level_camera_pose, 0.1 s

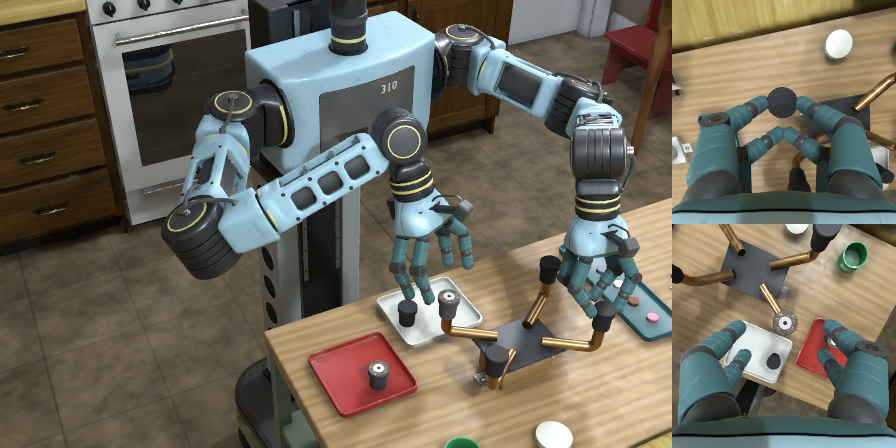R 143 798 899, 28 93 -25, -66 0 -75, 79, tips 19 -47 131, 19 48 131, -19 47 131, -19 -47 131. L 368 818 866, 10 95 -29, -97 2 -25, 25, tips 19 19 131, 19 -22 131, -19 -6 127, -19 6 127. Base. Camera 957, 0 62 79, 100 1 0
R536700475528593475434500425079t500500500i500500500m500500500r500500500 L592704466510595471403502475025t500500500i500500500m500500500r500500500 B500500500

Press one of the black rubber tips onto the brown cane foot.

R536699475528593475434500425080t500499500 L592706466509595471403502475009t500464478i500552459m500534470r500466470
